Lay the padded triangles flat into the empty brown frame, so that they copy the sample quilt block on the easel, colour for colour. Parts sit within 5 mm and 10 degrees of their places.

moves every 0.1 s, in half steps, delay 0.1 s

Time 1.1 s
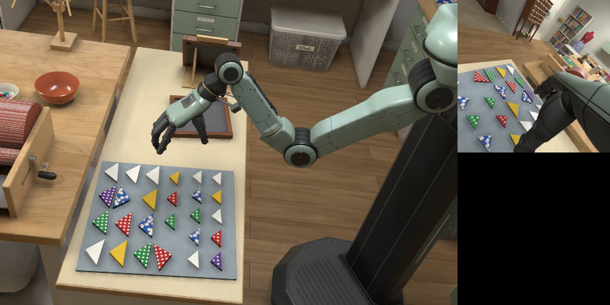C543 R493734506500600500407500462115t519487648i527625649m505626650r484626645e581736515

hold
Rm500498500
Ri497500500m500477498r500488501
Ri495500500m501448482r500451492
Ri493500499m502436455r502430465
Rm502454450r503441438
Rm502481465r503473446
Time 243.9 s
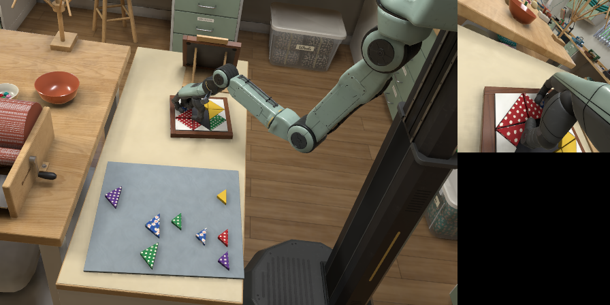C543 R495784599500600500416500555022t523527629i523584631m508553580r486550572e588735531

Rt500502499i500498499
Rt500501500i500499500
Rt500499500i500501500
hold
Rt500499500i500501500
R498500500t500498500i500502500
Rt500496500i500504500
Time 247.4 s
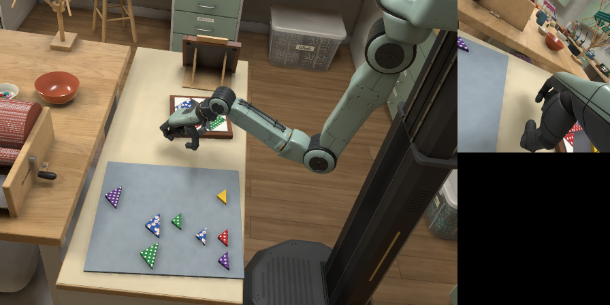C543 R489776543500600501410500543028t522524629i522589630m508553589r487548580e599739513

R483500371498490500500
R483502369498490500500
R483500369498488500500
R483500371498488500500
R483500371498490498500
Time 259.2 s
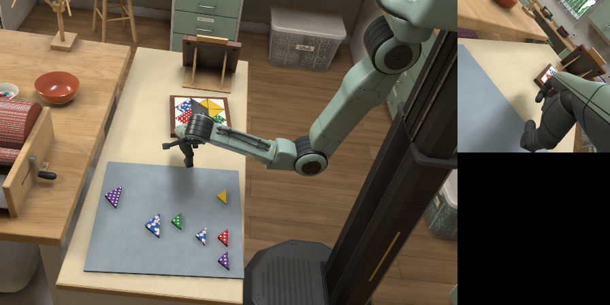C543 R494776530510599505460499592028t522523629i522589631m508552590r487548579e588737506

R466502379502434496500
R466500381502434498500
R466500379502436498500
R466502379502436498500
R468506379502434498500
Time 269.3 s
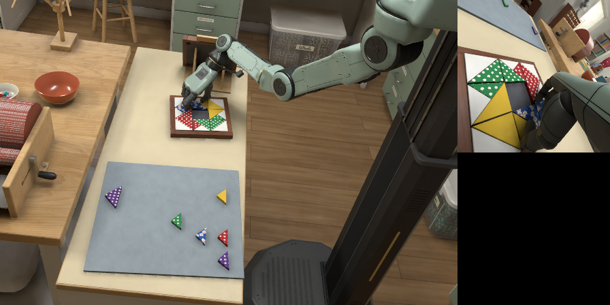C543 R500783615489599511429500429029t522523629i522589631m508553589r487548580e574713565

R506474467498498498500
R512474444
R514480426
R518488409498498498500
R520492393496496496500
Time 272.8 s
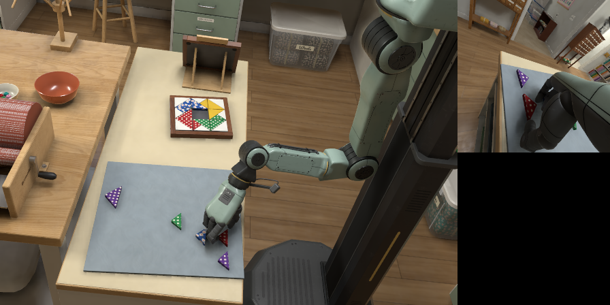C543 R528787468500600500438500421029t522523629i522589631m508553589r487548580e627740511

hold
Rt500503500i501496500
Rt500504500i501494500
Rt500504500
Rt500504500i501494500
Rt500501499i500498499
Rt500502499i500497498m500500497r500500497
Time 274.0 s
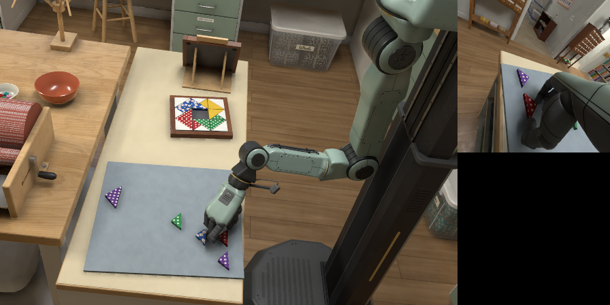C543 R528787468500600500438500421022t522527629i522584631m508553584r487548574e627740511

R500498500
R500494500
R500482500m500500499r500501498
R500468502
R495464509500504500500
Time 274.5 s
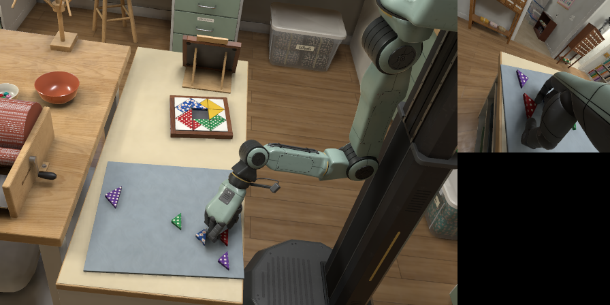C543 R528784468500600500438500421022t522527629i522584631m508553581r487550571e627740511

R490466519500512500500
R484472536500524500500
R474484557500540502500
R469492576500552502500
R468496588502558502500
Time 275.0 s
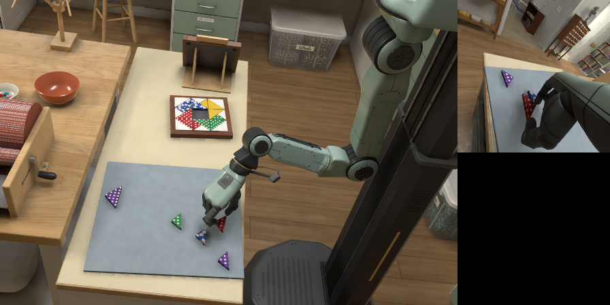C543 R524777479499600500421499439021t522528629i523583631m508553580r487550571e629740510

R467500594504562502500
R469502596504564502500
R475502596502564500500
R479502597502564500500
R483504599502564498500
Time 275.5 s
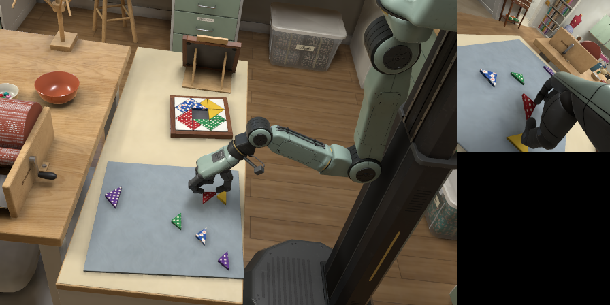C543 R516777505499600501400499493021t522528629i523583631m508553580r487550571e629740508

R487506600502564498500
R492504602502566498500
R494502601502566500500
R496500601502566500500
R495500599502566500500
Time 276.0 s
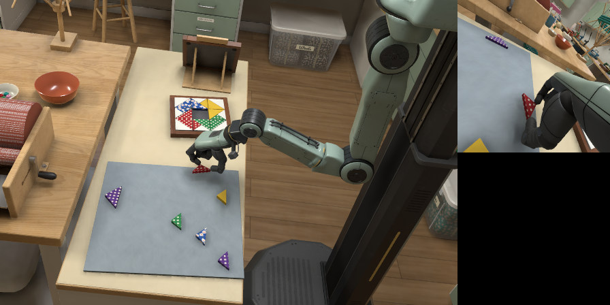C543 R513778533501600499415501553021t522528629i523583631m508553580r487550571e622740508

R493498599504566500500
R492496602504568500500
R489494600504568500500
R487494600506568499500
R485496598504568500500
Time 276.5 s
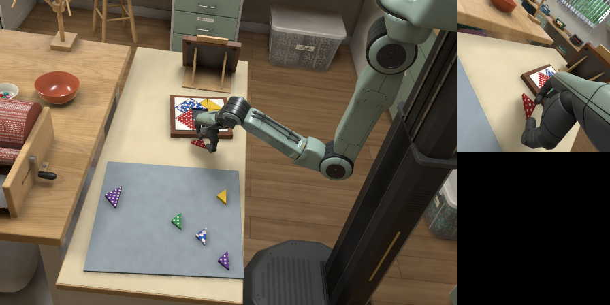C543 R511777560500600499464501593021t522528629i523583631m508553580r487550571e604740512

R483498597504568498500
R481500597504566498500
R481504595502566500500
R480508587500562500500
R481510577500554500500
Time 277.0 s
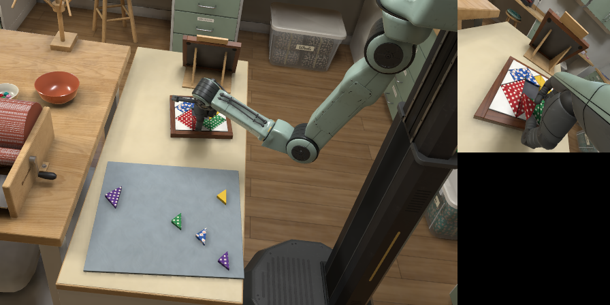C543 R506777587500600500527500596021t522528629i523583631m508553580r487550571e578732525

R485512560502542500500
R492512537502528500500
R496508519500514500500
R499504506
hold
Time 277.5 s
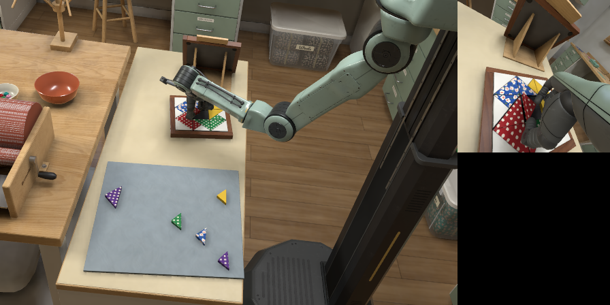C543 R503780599500600499553501584021t522528629i523583631m508553580r487550571e567726533

R500500500502500500500
hold
hold
R502502500
R506506499
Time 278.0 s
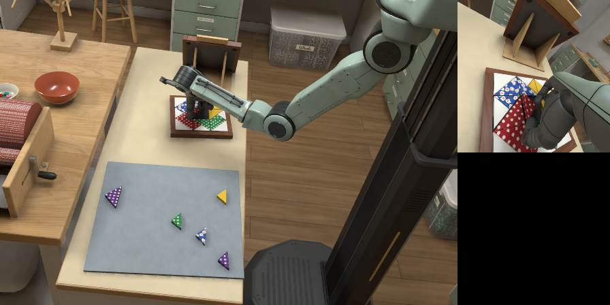C543 R503781599500600500554500584021t522528629i523583631m508553580r487550571e567726532

R504508500
R502510500
R500510500
R500510500
R498508500
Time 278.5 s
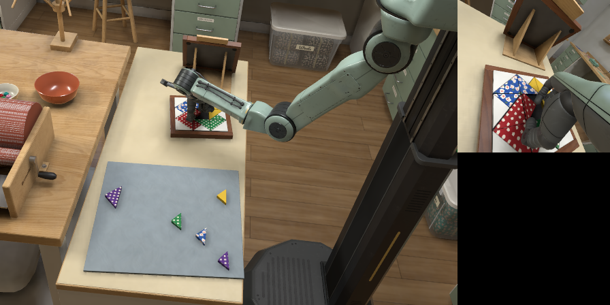C543 R504783599500600500553500585021t522528629i523583631m508553580r487550571e568726532

hold
hold
hold
R498500500
hold
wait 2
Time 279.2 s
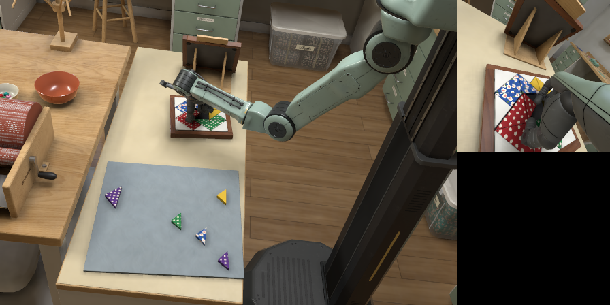C543 R503784599500600500553500585021t522528629i523583631m508553580r487550571e567726532

Rt500501500i500498499
Rt501500500i500499500
Rt500499500i500501500
hold
Rt500498500i500502500
Rt499496500i499505500m500500504r500499504
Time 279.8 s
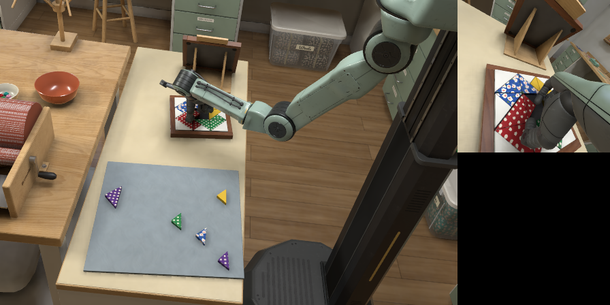C543 R503784599500600500553500585022t522527629i523584631m508553580r487550571e567726532

Rm500500507r500499506
Rm500500507r500499506
Ri500501499m500500505r500499505
hold
hold
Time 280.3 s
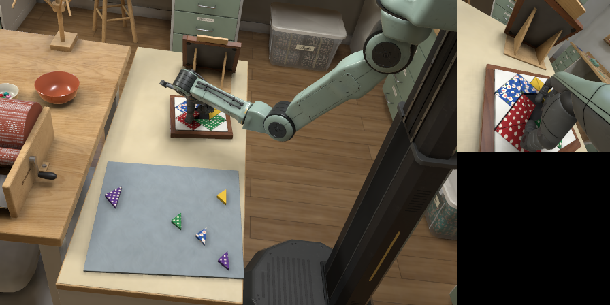C543 R503784599500600500553500585028t522523629i522588631m508552588r487548578e567726532

Rm500500501
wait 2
R502496500
R502488498500498500500
R498478486500492500500
R496472468500484500500t500501500i500498500
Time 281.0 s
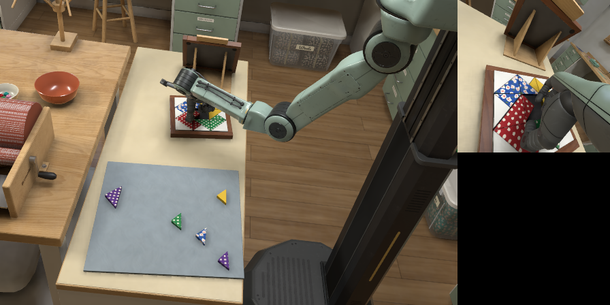C543 R503781598500600500551500586028t522523629i522589630m508552590r487548579e569727531

R497472436500470500500t501504500i501495500
R493476408500456500500
R493488390500448500500t500505499i500495500
R492496382500442500500
R490500382498440500500t500503500
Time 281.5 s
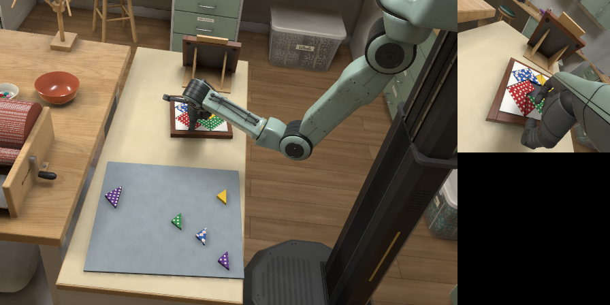C543 R501776573500600501511499599020t522528628i523582630m508552590r487548579e584735518

R492502380498442498500t500499500i500499500
R492502378498442500500t500501500i500497499m500500497r500501497
R490502378498440500500i500501500m499500500r500500501
R490502380498440500500t500501500i500499500m500500501r500500501
R492502378498440500500t500501500i500502500
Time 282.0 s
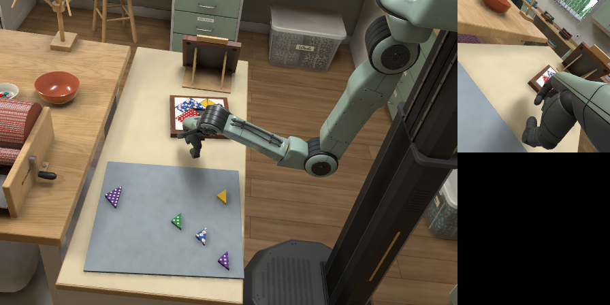C543 R499776540500600501456499590018t522530628i523581630m508552589r487548579e600739510

R492502380498440500500i500501500
R490500380496440500500
R490500378496440500500
R492502378498440500500
R492504378498440500500
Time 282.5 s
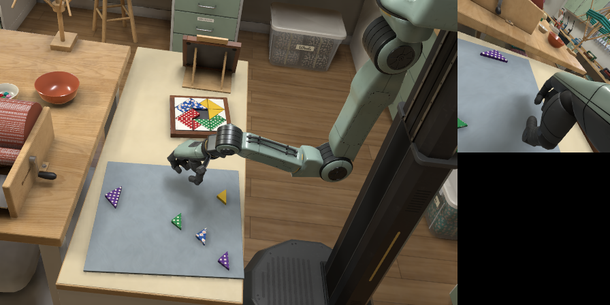C543 R497776506500600502415499552017t522531628i523582630m508552590r487548579e607740507

R490506380496442500500
R491514386496444500500
R490520398496450500500
R493524426496464500500
R497524456498478500500
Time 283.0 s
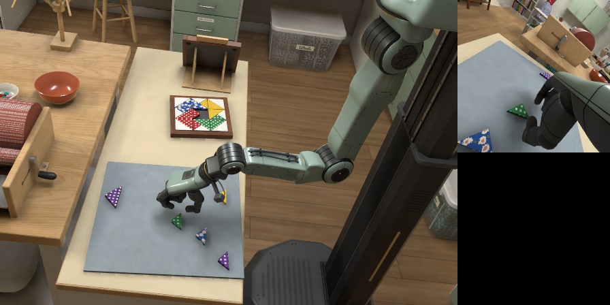C543 R495780478500600501400500507017t522531628i523582630m508552590r487548579e606740506

R498518480498488500500
R499508494
hold
R500502500
hold
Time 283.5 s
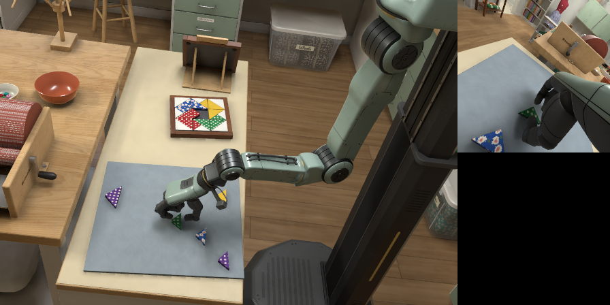C543 R495782476500600500400500502017t522531628i523582630m508552590r487548579e606740506

hold
R494510501
R488520503500502500500
R492520501
R498516500
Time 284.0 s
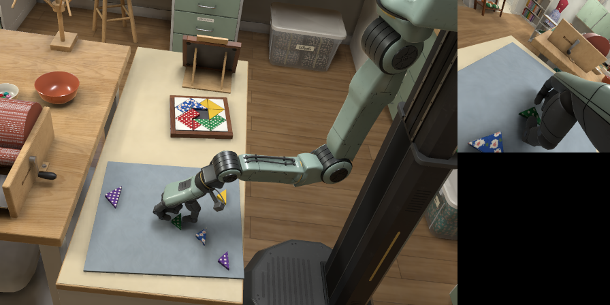C543 R493786476500600500400500503017t522531628i523582630m508552590r487548579e605740506

R500510500
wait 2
Rt500501500i500499500
Rt500505500i500496500
hold
Ri500496500
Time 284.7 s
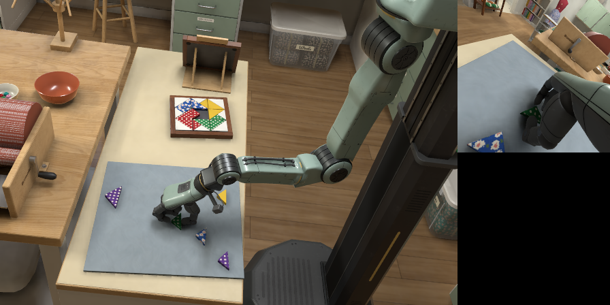C543 R493787476500600500400500503014t522533628i523580630m508552590r487548579e605740506

Rt500497500i500500501
Rt500499499i500498499m500500498r500500499
Rt500500499m500499496r500500496
Rt500502499i500498499
Rm500500496r500500496
Rt500501500i500498500m500500497r500501497
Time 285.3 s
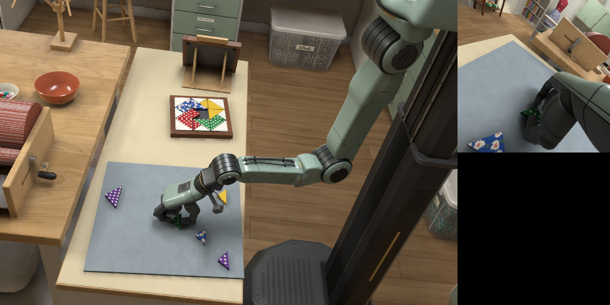C543 R493787476500600500400500503012t522534628i523578630m508552586r487548576e605740506

Rm500501497
R500498500
R500494500
R500486500
R500472500
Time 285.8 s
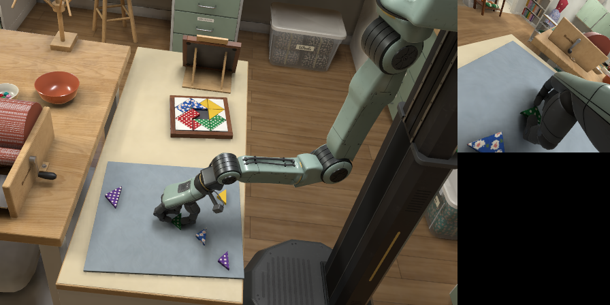C543 R493786476500600500400500503013t522534628i523578631m508553583r487549573e605740506

R500460504500502500500
R502458518500506500500
R504466536500512498500
R507480564500522498500
R508492590500532500500
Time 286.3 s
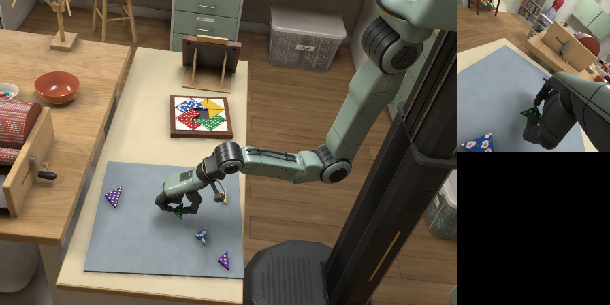C543 R494776482500600500401500510013t522534628i523578631m508553583r487549573e605740506

R511498610500540500500
R514500619502544500500
R514500623502544500500
R514502623502544500500t500502500i500497499
R514502623502546500500m500500499
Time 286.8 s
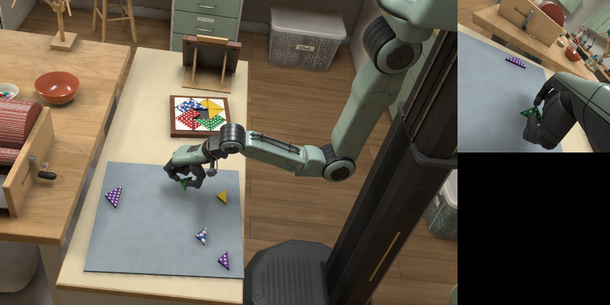C543 R497776513500600499412500547013t522534628i523578631m508553583r487549573e609740509

R514502623502546500500t500503499r500501499
R512500623502544500500i501497499m500500498
R512500623504544498500r499500498
R512500623504546498500
R513500625504546500500
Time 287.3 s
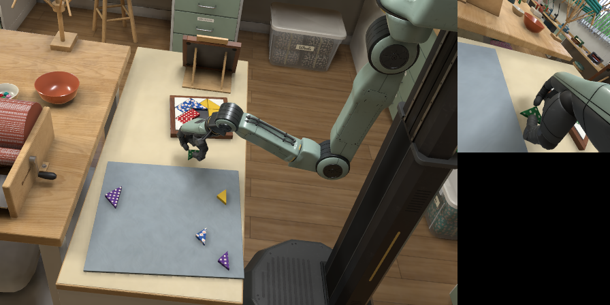C543 R501776547500600499440501580012t522534629i524578631m508553581r486550572e604740511

R513500625502544500500
R514500623502544500500
R514502623504544500500
R512504619504544498500
R510508608502540500500
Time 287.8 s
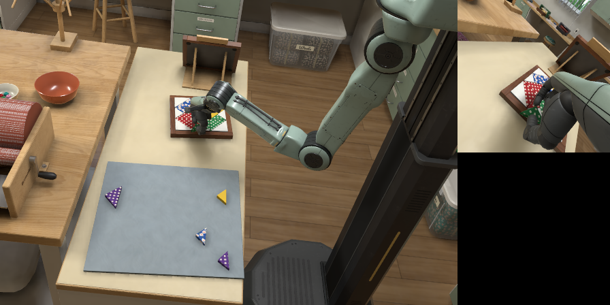C543 R505777582500600499478501598012t522534629i524578631m508553580r486550571e591737520

R508512590502532500500
R507516560504522500500
R504514534504512500500
R499510512
R498506502502502500500i500497499
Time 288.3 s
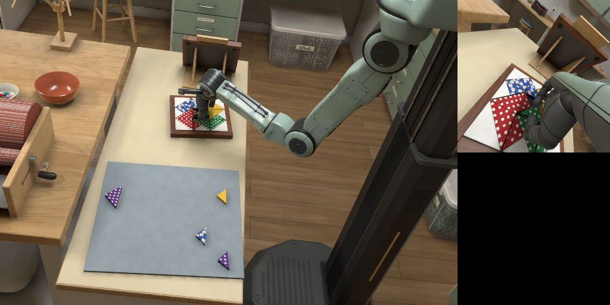C543 R507780599500600500500500600012t522534629i524578631m508553580r486550571e585734526

R500502500t501502499r500500501
Rm500500501
hold
hold
R500504500500498500500
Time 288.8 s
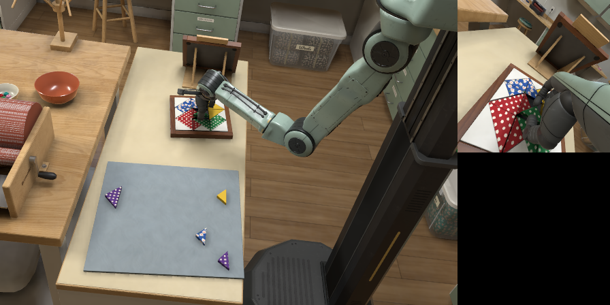C543 R506780600500600500501500600013t523534629i523578631m508553581r486550572e585734526

R500510500
R502512500
R502510500
R500508500
R500508500
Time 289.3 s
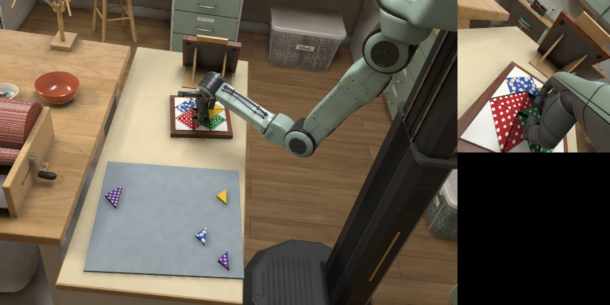C543 R507783600500600500500500600013t523534629i523578631m508553581r486550572e585735526

R500506498
hold
R500500498
hold
hold
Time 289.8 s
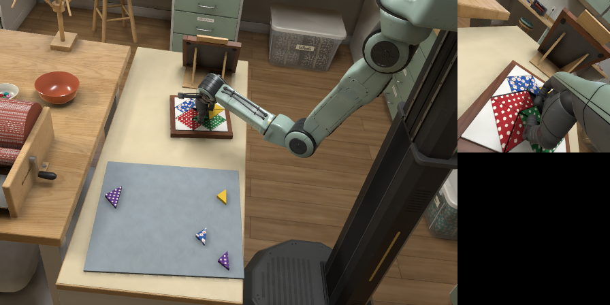C543 R507784599500600500500500600012t523534629i523578631m508553582r486550573e585735526

Ri500498499m500500501r500500501
Rt500501500i500499500m500500501
Rt500499500i500501500m500500499r500500499
Rm500500499r500500499
Rt500498500i500502500
hold
Rt500497500i499504500
hold
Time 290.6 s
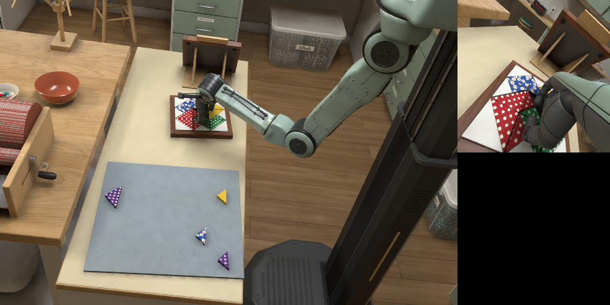C543 R507784599500600500500500600016t523531629i523580630m508553581r486550572e585735526

Ri499504500
Ri500502500
Rm500500501r500500501
Rm500500504r500499504
Ri500499500m500500506r500499506
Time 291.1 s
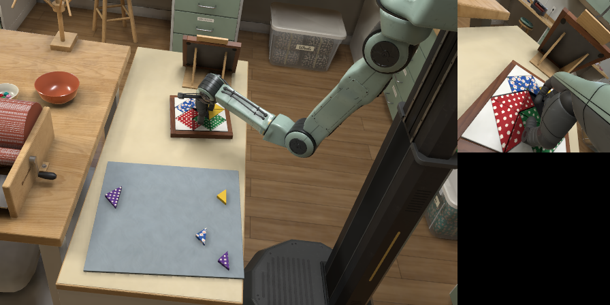C543 R507784599500600500500500600019t523530629i523584630m508553583r486549573e585735526

Rm500500506r501499505
Rm500500504r501500504
hold
R500494500m500500501
R500488498
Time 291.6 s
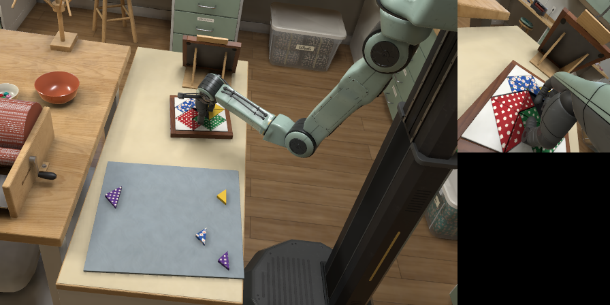C543 R507784599500600500500500600019t523530629i523583630m508553589r487549579e585735526

R499482494
R501478492
R501482492
R500490496
hold
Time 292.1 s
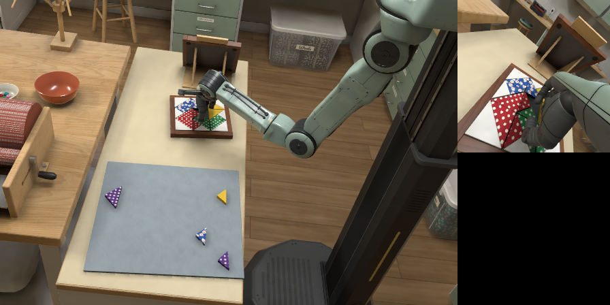C543 R507779598500600500500500600019t523530629i523583630m508553589r487549579e585735525

hold
R500500500
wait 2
R500498498500498500500
R502496496500496500500
R504492483500488500500
R508488469500474500500t500498500i500502500
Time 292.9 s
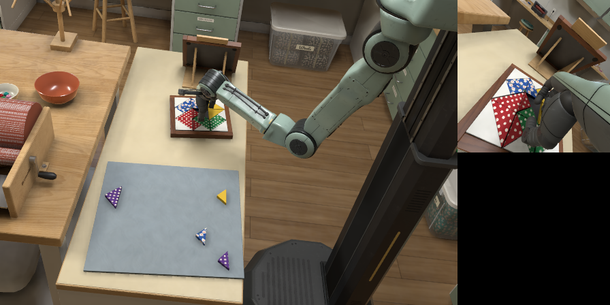C543 R507778597500600500497500600019t523530629i523583630m508553589r487549579e587735524

R512490448500458500500t499495500i499505500
R516492430500444500500t499495500i499505500
R521496419500436500500
R521498417498434500500
R521500417498432500500i500501500
